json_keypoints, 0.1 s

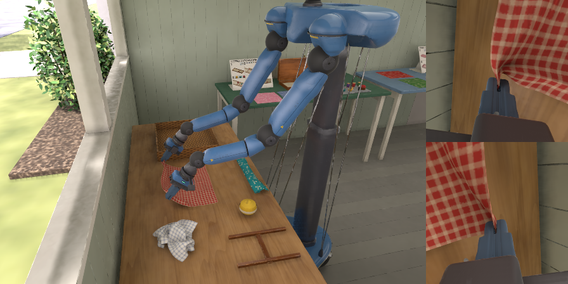R 711 -176 82, 64 0 -77, 77 0 64, 2. L 710 149 83, 64 0 -77, -77 0 -64, 2. Base. Camera 730 1223 929, -18 -86 -48, -98 22 -2
{"right": {"points": [633.8, -175.3, 174.6, 702.2, -175.6, 75.4, 718.9, -175.6, 89.4]}, "left": {"points": [633.4, 148.7, 175.4, 701.9, 148.6, 76.3, 718.8, 148.6, 90.3]}, "base": [0.0, 0.0, 0.000]}

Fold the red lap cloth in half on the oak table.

{"right": {"points": [627.2, -176.8, 180.3, 694.9, -177.1, 80.5, 713.0, -177.1, 95.5]}, "left": {"points": [627.1, 149.4, 181.0, 694.6, 149.3, 81.1, 713.3, 149.3, 96.7]}, "base": [0.1, 0.0, 0.000]}
